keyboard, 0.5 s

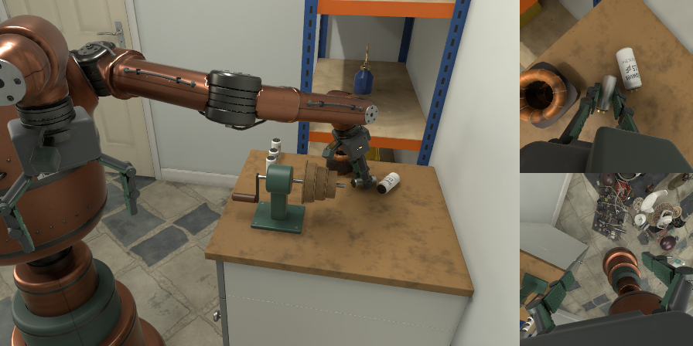R -270 392 466, 0 100 0, -83 0 -55, 138. L 303 638 980, 39 91 13, 32 0 -95, 28. Camera 1556, 0 53 85, 100 0 0

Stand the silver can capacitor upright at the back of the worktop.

L> r18 s4 i4 e5 j3 x28
